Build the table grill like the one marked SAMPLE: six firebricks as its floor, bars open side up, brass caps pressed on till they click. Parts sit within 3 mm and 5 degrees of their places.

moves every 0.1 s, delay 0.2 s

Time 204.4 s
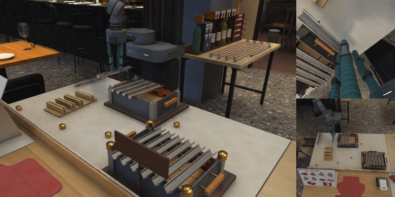C524 R463596562498600499424499565036e459492613

R538493462499499500500
R539495461
R539497462498500500500
R539498462e522517468
R538501462498500501500
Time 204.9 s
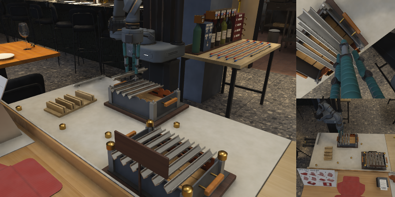C524 R484592542498600499424499565036e469497595

R537504463
R533509467
R527513474
R516513484
R507511493
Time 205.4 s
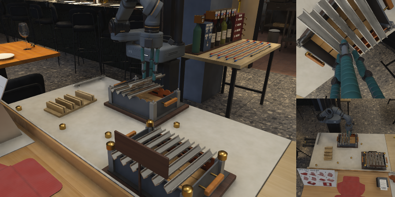C524 R505594522496600498424499565036e482507575

R501506498
hold
hold
hold
R500505500499499500500
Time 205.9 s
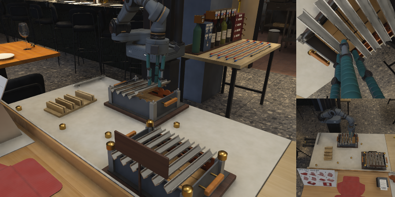C524 R510599517497600497424500565036e486511571

R500510499498499500500
R500512499
R500512500
R500511500
R500508500
